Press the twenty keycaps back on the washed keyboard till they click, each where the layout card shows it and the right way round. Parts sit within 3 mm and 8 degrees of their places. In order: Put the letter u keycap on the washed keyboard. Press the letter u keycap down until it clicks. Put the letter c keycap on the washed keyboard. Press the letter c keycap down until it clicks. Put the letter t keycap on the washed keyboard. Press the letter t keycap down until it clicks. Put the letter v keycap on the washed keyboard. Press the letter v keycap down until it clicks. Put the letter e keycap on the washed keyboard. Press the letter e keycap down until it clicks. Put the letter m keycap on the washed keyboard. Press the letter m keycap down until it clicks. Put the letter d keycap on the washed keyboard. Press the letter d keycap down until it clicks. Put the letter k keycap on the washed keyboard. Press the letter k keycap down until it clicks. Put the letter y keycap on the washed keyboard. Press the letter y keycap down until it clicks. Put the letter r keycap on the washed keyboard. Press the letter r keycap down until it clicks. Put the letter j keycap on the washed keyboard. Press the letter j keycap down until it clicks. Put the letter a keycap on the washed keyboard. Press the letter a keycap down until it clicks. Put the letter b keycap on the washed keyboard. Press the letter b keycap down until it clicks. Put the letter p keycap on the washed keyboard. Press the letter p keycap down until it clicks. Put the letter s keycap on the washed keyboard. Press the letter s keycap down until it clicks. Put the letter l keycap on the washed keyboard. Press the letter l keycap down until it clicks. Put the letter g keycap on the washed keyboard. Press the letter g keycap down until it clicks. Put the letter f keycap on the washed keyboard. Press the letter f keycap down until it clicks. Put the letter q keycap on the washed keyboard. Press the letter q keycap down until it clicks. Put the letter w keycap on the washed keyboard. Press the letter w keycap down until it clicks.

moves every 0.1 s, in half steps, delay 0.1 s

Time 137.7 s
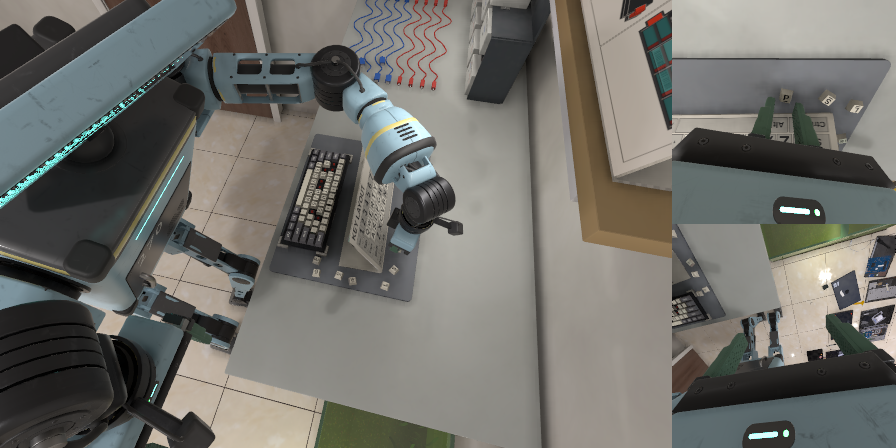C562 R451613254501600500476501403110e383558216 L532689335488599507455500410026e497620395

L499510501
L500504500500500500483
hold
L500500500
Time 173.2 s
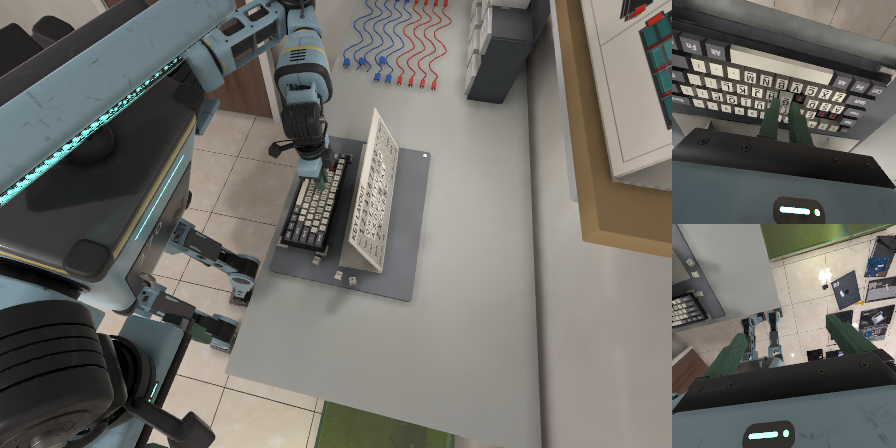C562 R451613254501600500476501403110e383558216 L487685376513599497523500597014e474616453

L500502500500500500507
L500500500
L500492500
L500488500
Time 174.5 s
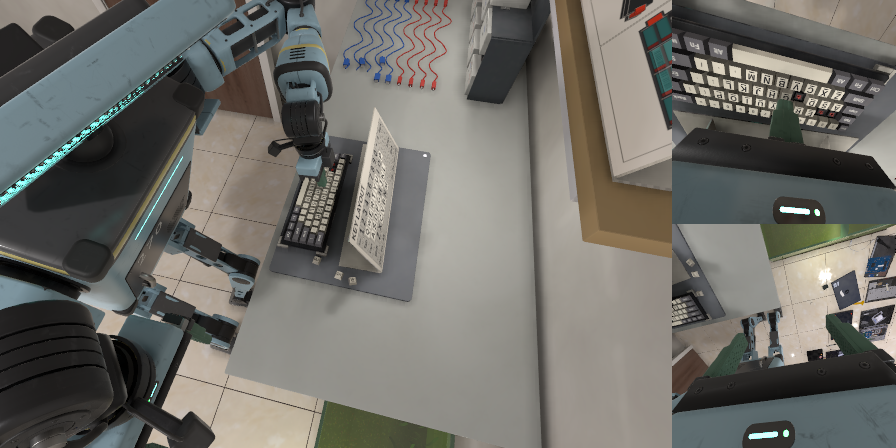C562 R451613254501600500476501403110e383558216 L487683376513599497523500597000e473615453

hold
L500504500
L500510500
L499516501
L499518501
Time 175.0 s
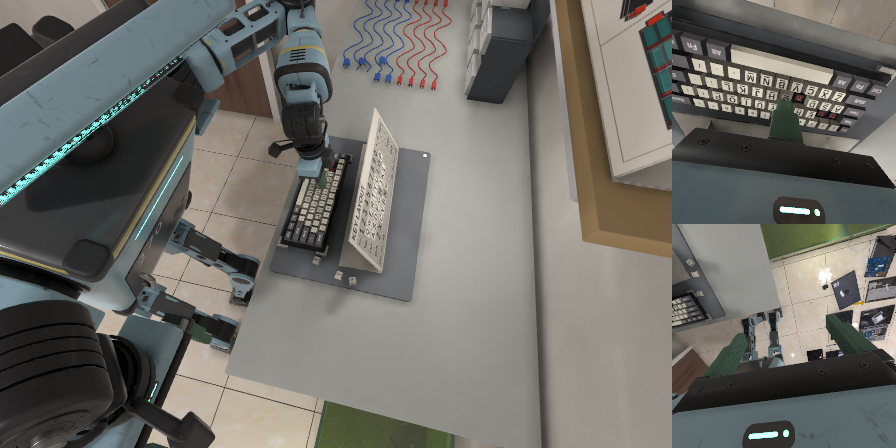C562 R451613254501600500476501403110e383558216 L487685376514599497523500597000e474616453

L500516500
L500520500
L500520500
hold
hold
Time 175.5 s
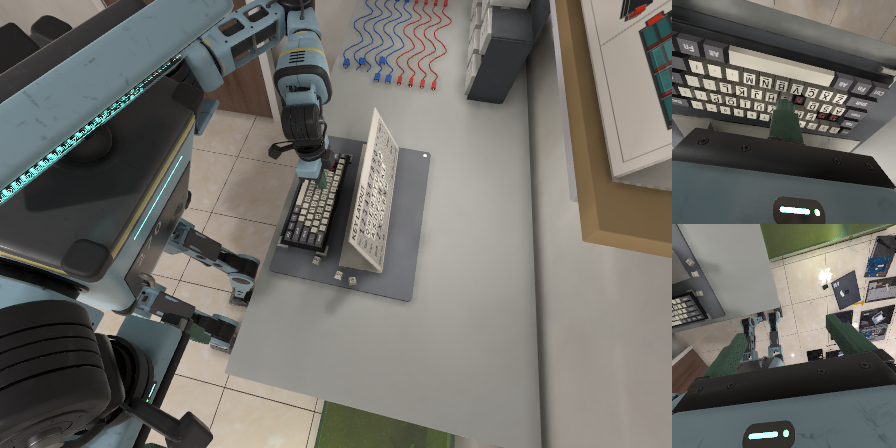C562 R451613254501600500476501403110e383558216 L487685376514599497523500597000e474616453

L500506500
L499490499500498500500
L494480489499488501500
L489474476500472506526e524478471
L482476448500454508500
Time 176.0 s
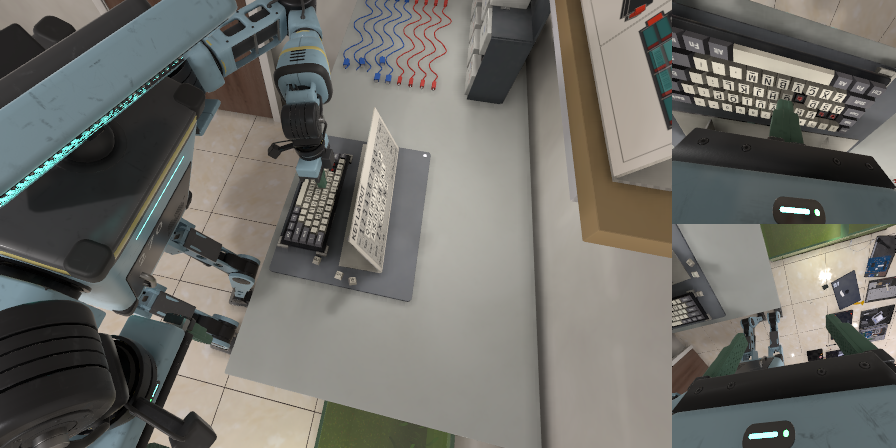C562 R451613254501600500476501403110e383558216 L486683374513599497516501599000e476614450

L478482426501442511500
L476490413498438514500
L480494409496434513500e552490407
L484498410495436512500
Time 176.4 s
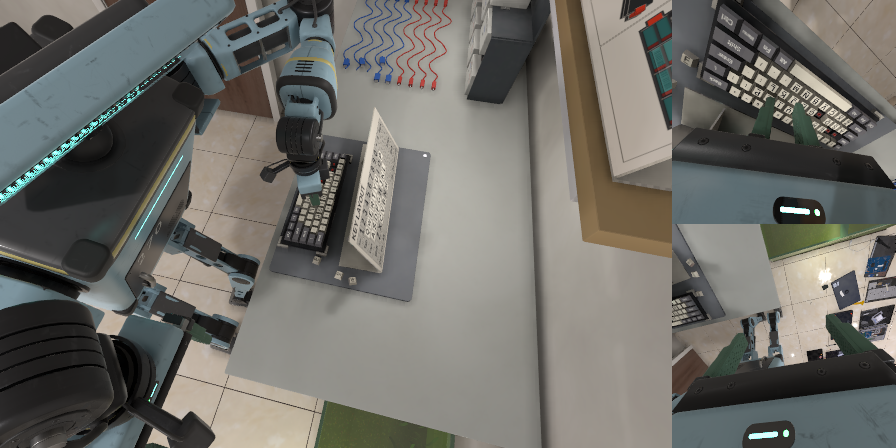C562 R451613254501600500476501403110e383558217 L482679358504600501474500597026e489611430

L487500410492436512500
L493504410491434510500
L502508415491434510500
L508512423489436509500e513512447
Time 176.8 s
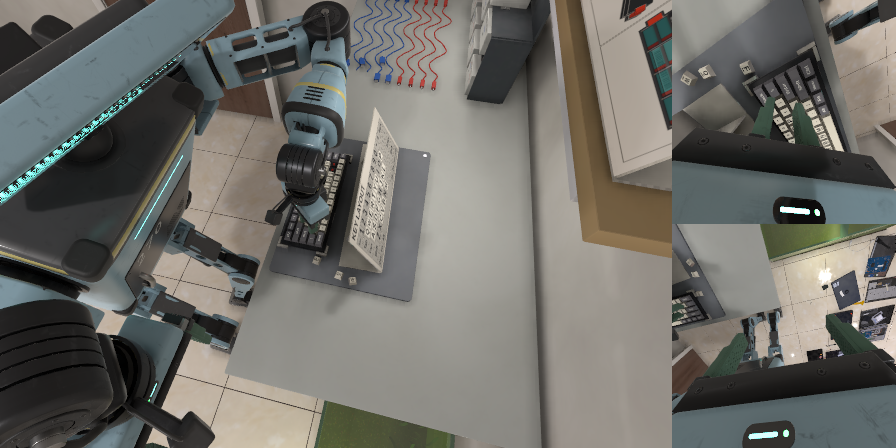C562 R451613254501600500476501403110e383558217 L480680339497600497432500573026e495614414

L511514434489442506500e509510457
L509516454490454505500
L506516473493468505500
L504510487496480502500
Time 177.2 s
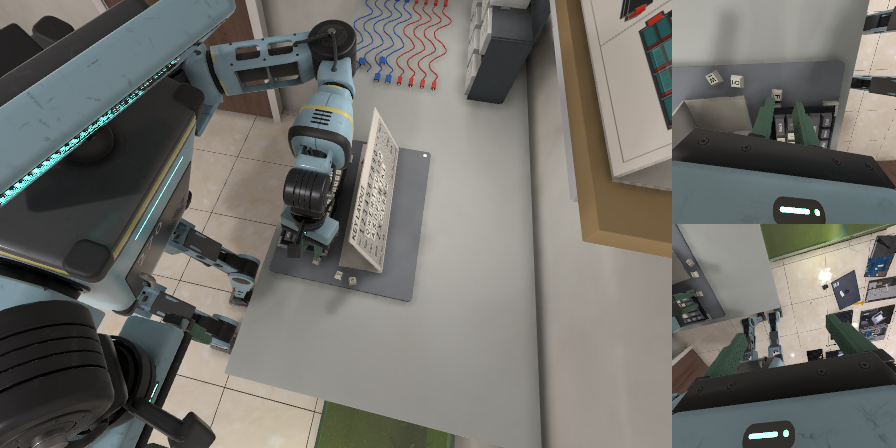C562 R451613254501600500476501403110e383558216 L482683327495599489409500542026e496616408

L501508496497490500500
hold
hold
hold
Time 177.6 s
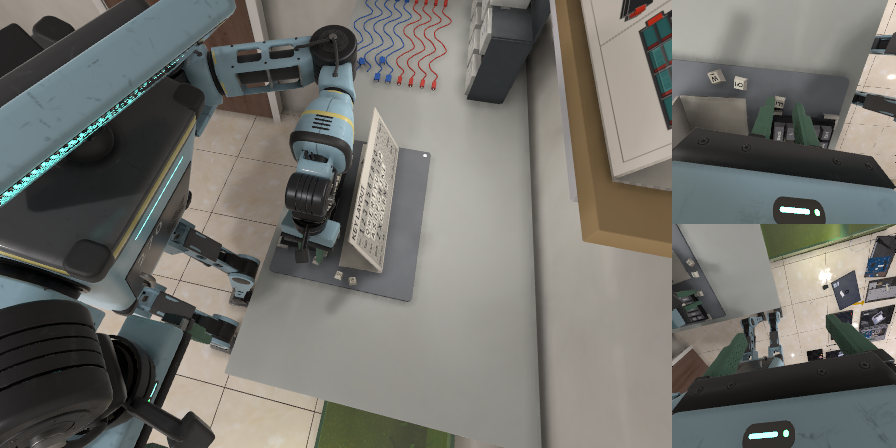C562 R451613254501600500476501403110e383558216 L482684326495599487406500535026e496617408

L504510498
L507518495
L504522496
L503522497
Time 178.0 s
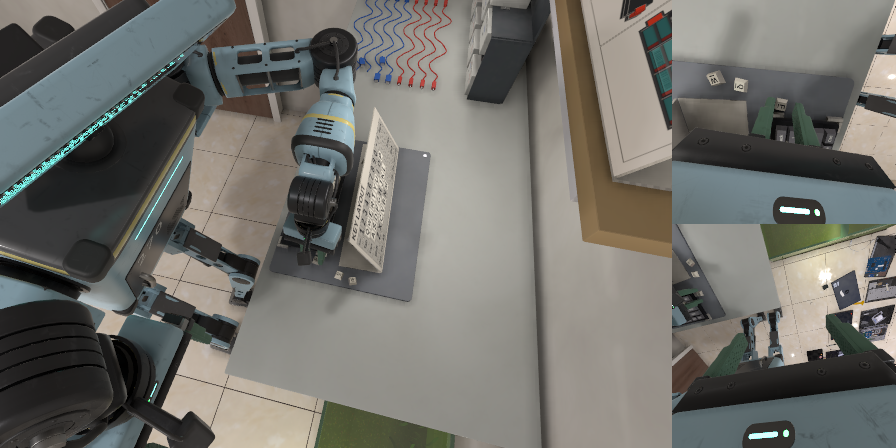C562 R451613254501600500476501403110e383558216 L483687325495599487406500535026e496619407

L501520499
L500514497
L500508497
L501504499500500500483
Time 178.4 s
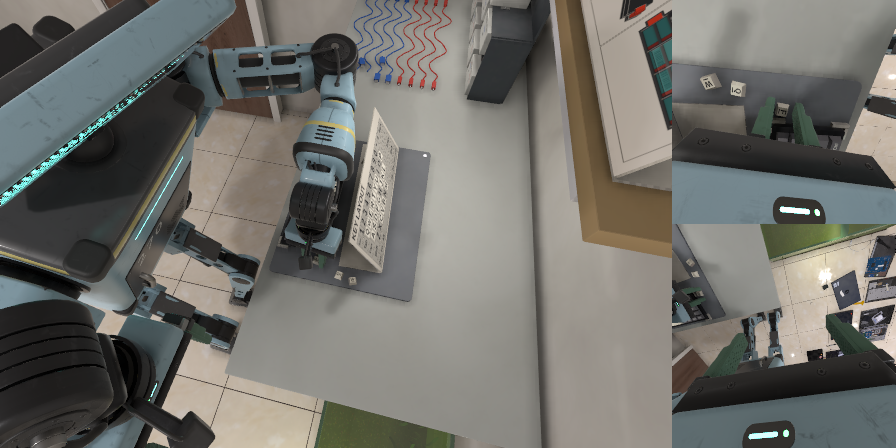C562 R451613254501600500476501403110e383558216 L483691325495599487406500535026e496621406

L500502500
hold
hold
L500498500
L500490500
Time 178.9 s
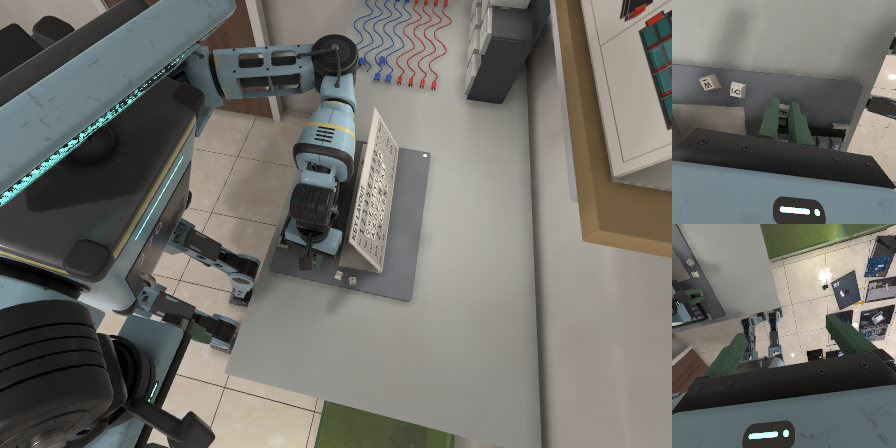C562 R451613254501600500476501403110e383558216 L483691325495599487406500535014e496621406

L500480500500498500500
L500466503500486500500
L499454504500470500500e497466506
L498438511500450500500
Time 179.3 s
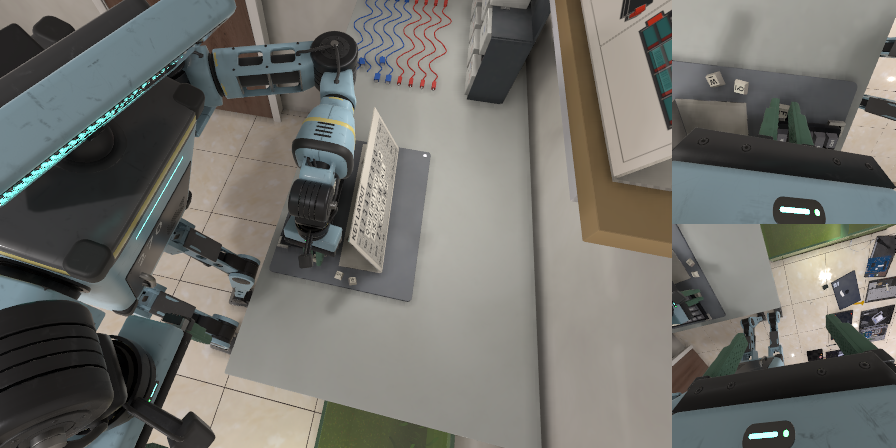C562 R451613254501600500476501403110e383558216 L483685325496599486404500528014e496617407

L497428519500432500500
L494432527501424501500
L493442534501424501500e490458529
L495454541499422501500e486460533
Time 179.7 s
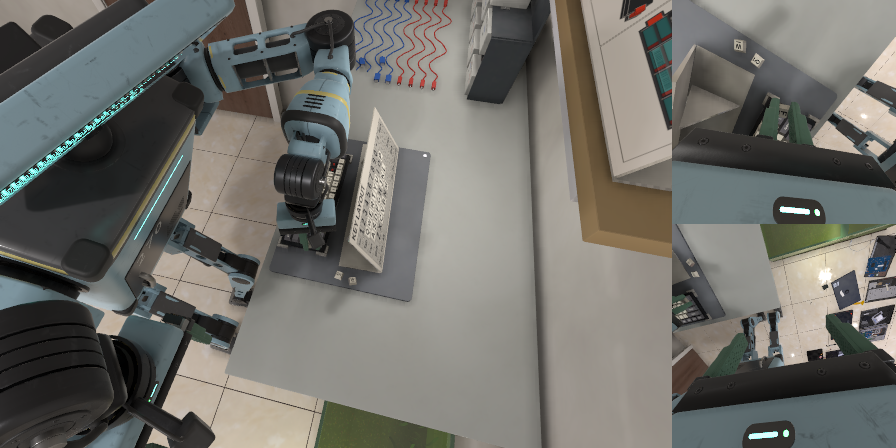C562 R451613254501600500476501403110e383558216 L482671329503599487402500479014e494608413

L495462547499420501500
L495470553500420500500
L498478555500422500500
L500486559500422500500e481482542
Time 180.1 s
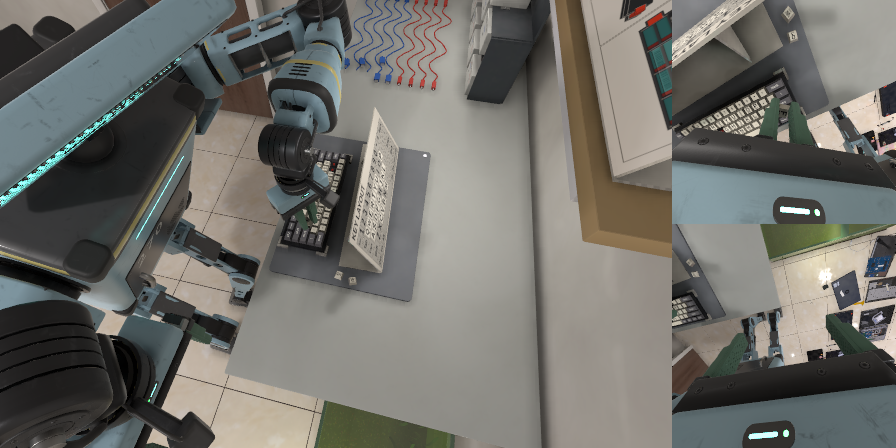C562 R451613254501600500476501403110e383558216 L481663340510599490430500428014e491602421

L500490562500422500500e479486543
L502498564501422501500e479490543
L503504565500420503500
L506508565500422500500
